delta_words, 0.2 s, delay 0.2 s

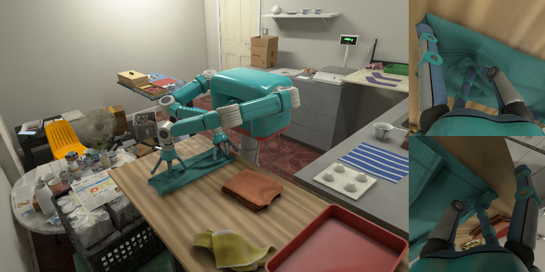R 64 734 1163, 30 87 -38, 55 -48 -68, 0, tips 0 -9 126, 76 0 122, 0 4 127, -76 0 121. L -218 721 1042, -7 100 0, -28 -3 96, 0, tips 0 4 125, 83 0 119, 0 -7 124, -75 0 122. Base. Camera 760, -3 46 89, 100 7 0

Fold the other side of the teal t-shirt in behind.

R right 1 away 1 tipnear 1 tipright 1t500533474i500500500m500456458r500500500 L left 4 down 2 away 6 tipaway 1 cw 1 tipleft 1t500468474i502500499m500540462r500500499 B500500500
